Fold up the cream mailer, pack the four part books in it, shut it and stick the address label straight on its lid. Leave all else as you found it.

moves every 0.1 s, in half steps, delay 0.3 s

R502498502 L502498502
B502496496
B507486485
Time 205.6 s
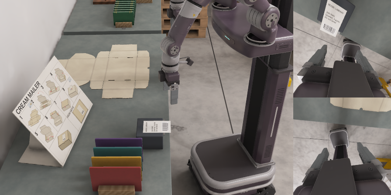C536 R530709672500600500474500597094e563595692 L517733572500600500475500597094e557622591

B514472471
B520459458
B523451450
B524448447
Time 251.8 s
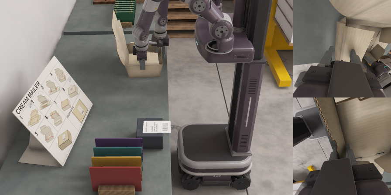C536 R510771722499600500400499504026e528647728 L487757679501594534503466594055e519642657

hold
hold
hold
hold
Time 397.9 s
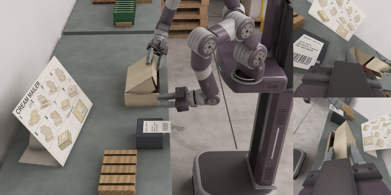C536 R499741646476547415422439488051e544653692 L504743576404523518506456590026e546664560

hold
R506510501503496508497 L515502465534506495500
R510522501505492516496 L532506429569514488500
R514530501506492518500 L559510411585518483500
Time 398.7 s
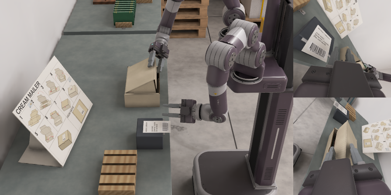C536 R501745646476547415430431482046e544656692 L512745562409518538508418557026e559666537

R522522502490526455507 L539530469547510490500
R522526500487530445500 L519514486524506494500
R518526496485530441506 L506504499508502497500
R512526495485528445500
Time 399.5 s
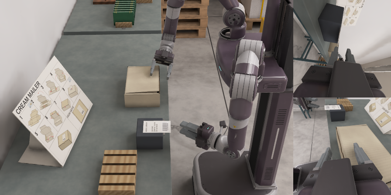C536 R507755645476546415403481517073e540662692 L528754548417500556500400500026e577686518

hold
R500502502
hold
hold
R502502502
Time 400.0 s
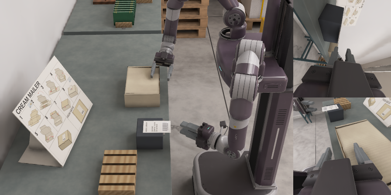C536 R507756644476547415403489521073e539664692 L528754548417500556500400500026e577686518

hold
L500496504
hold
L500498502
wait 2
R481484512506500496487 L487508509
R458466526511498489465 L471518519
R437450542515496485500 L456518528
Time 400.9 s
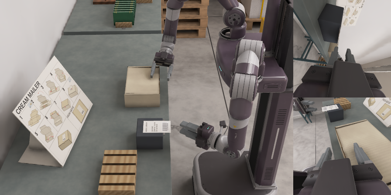C536 R507756644476547415403489521073e539664692 L528754548417500556500400500026e577686518

R429446556517496485491 L451512532
R430452568515498487500 L458504530
R432462576511500489500 L472498522500498500474
R437470588 L487496513
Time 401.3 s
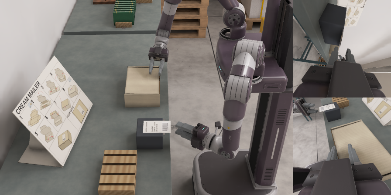C536 R499750649481554418402494519038e539657693 L522757551418500557500400500026e571689520

R444476593
R459486580 L502498502
R473494559
R487498531
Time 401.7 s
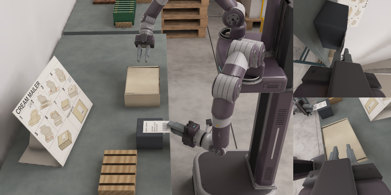C536 R484742665486562423402500518028e537655699 L515758555417500556500400500000e564690523

R499498510 L502496502
L504486502
R502498500 L508474501
L516462501
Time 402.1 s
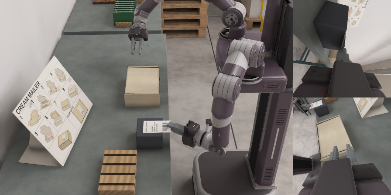C536 R478740678486562422402500518028e535659706 L515758556417500556500400500000e564690523

L518458500
L516464501
L512474501
L508486501
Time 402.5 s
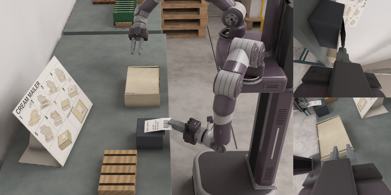C536 R478740678485562423402500519028e535659706 L516753556417500556500400500000e565685523

hold
hold
hold
hold
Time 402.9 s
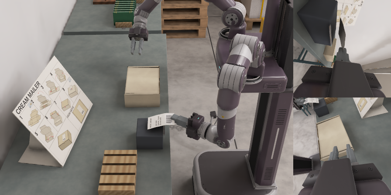C536 R478740678485561423402500519028e535659706 L519748556417500556500400500000e568680523

hold
R500500502
hold
hold
R502498502
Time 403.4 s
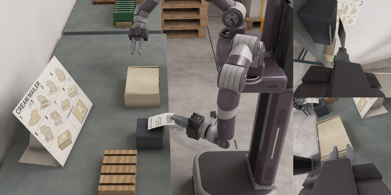C536 R478740678485561423402500519028e535659706 L519748556417500556500400500000e568680523

hold
L501496506
L496486524
L490474549
L484466576
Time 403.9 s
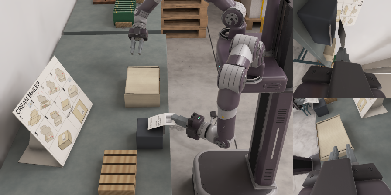C536 R477740678485561423402500519028e535660706 L519748556417500556500400500000e568680523

L482462592
L480468598
L481476602
L479486606500500500500
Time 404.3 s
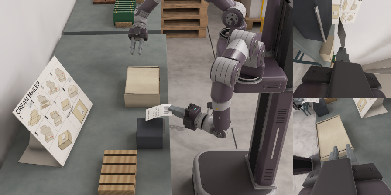C536 R477740678485562423402500519028e535660706 L516743568417500556500400500000e562676528

L475494607
L473496611
R502498502500498500500 L474496615
L472496615
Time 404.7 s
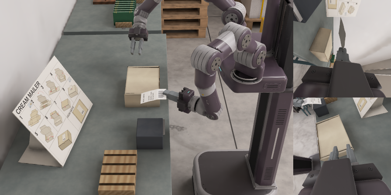C536 R477740679485562423402500519028e535660706 L511739590417500556500400500000e548673543

L474498615
Re498500500 L475498611e492492667
Re498498500 L479496606498498500500e523486651
Re498498500 L482496600e541484629
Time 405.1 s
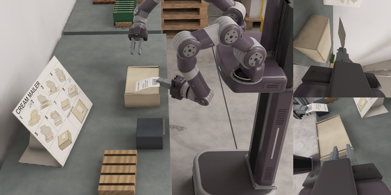C536 R477740679486562422402500518028e535660706 L504738614417500556500400500000e533674573

Re498498500 L488500591e539492605
L491518583
L496536571
L498546550
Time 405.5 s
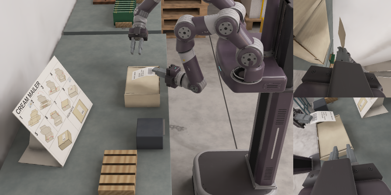C536 R478740679486562422402500518028e534659707 L500738636417500555500400501000e536671604

L501546532
L501530514
hold
hold
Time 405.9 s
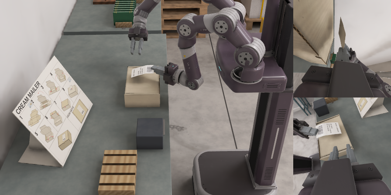C536 R477740679486561422402500518028e534659707 L499746650417500555500400500000e540677621

hold
R502498498
hold
L502500496
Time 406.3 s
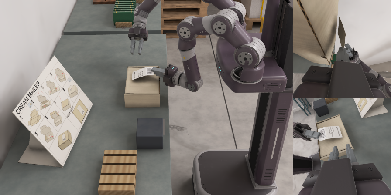C536 R477740679486562422402500518028e534659707 L499748651417500555500400500000e541681623

hold
hold
hold
L498504498501500492500
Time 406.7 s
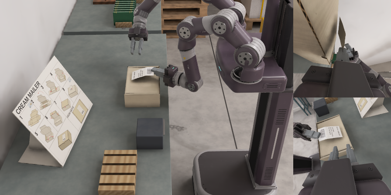C536 R477740679486561422402500518028e534659707 L499749650417501555500400500000e541681623

R503498494 L494510499500498482500
R507498465 L494510501500498472500
R510500435 L500510500499500464500
R512506411 L504508496501500460500
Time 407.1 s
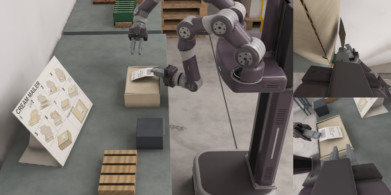C536 R477740679486561422402500518028e534659707 L498749650417504555496400500000e540680622

R514512400 L504506496500500458500
R510520403 L502504498500500458500
R507530417 L500504500500500458500
R505538441 L498502500498500458500
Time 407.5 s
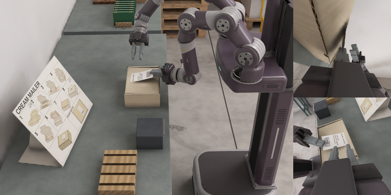C536 R479742664486561422402500518028e534657700 L498752650420526555470405500000e541670621

R505542463 L496498500499500460500
R503536484 L498498498500500474500
R502530496500502500500 L500498498
R500524500500502496500
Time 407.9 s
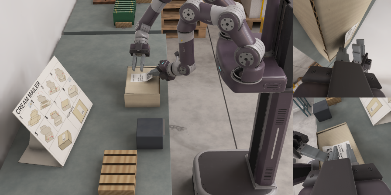C536 R480749649486562422402500518028e532659690 L497753651432549554442419500000e542658617

R502522500
R502514500500500504500
R506514499501500510500
R506514499
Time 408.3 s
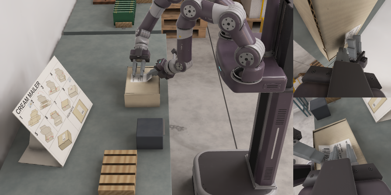C536 R479755648487561422402502518028e529664689 L497753650436554554436423500000e543653615

hold
hold
R506514497504500496500 L498490500500502500514
R504512498503500492500 L496486500
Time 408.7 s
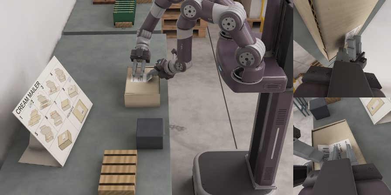C536 R479755648483560421402496518028e530665690 L497753650436554554436423501000e543653615

R504512498503500492500 L506478499
L522478500
L530474499
L532472493500500500504
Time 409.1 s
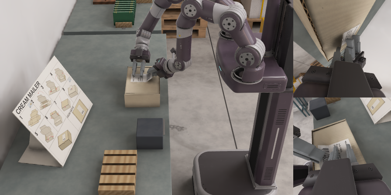C536 R479755648485560422402498518028e529665690 L496751650436555554435424501014e543652614

L527470464
R506510497 L520472430502500500511
R508496497 L510472411
R512478497 L502472407500500500512
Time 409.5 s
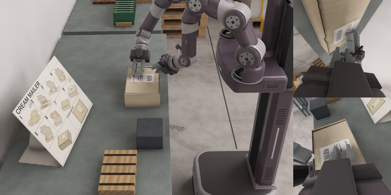C536 R479755648485560422402499518028e529665690 L503746649436555554436424501018e548647614

R534458497 L496470410
R560454499 L494468410500500502513
R554478499 L490468410
R532510499 L485470413500500500506
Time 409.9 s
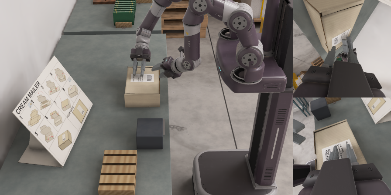C536 R481752648485561422402500518028e530663689 L504740631436554555435424501041e549641600

R512530501 L480478429
R504534502500500498500 L482486451
R502530502500500496500 L490492475
R502522500500500496500 L499494490
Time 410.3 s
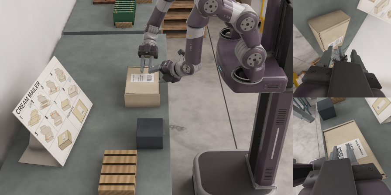C536 R490750647485561422402500518028e535656689 L501733613436554555436423501060e552635584

R504512500500500504500
R506510499501500510500 L502500500
R504510500503500508500
R502506500
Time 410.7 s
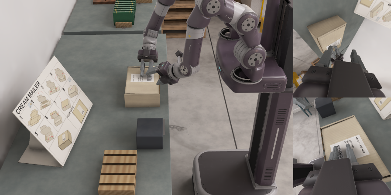C536 R490755648486561422402501518028e533661690 L499732608436554555436423501060e553634579

R503484506502500496500
R503458516501500492505
R501436530
R504432542500500496508
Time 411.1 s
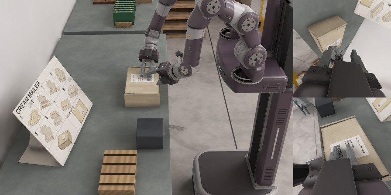C536 R490755648483561422402496518028e533660690 L499732608436554555436423501060e553634579

R507434556
R508440568500500498508
R507446582
R510452591500498500507
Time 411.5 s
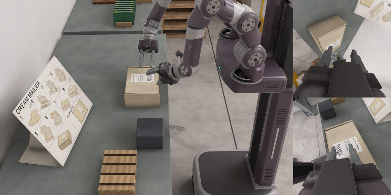C536 R490743655485561423402500519041e537652693 L499732608436554555436423501060e553634579

R513460603
R515470609500500500504
R514482593
R512492569
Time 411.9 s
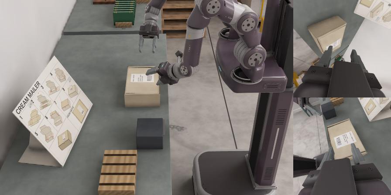C536 R492732673485562423402500518056e543645702 L499732608436554555436423501060e553634579

R507496536
hold
hold
hold
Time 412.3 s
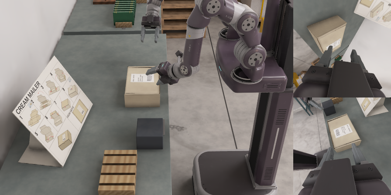C536 R495729691485562423402500519060e547645712 L499732608436554555436423501060e553634579

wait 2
L502498500
R504500498 L504498502
hold
L502498500
